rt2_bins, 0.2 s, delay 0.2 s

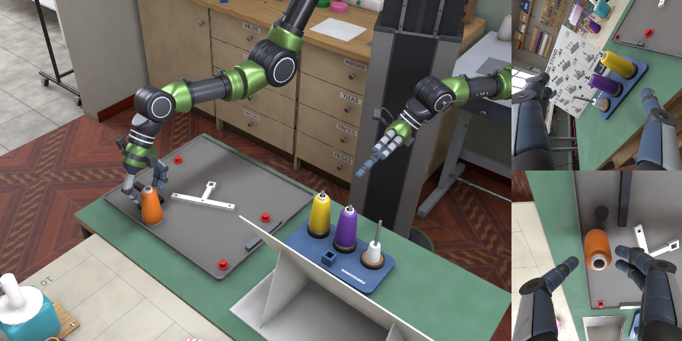R 594 -545 931, -3 1 -100, -95 30 3, 53, tips 0 -35 145, 12 34 146, -12 35 146. L 376 -34 998, 87 -41 -28, -42 -30 -86, 126, tips 0 75 145, 12 -74 147, -12 -74 147. Base. Camera 1405 45 1787, -73 -27 -63, -35 94 0

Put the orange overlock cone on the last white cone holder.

0 128 128 128 128 128 128 147 128 128 128 128 128 128 128 128 128 128 128 128 128 128 128 0 128 128 128 128 128 128 128 128 128 128 128 128
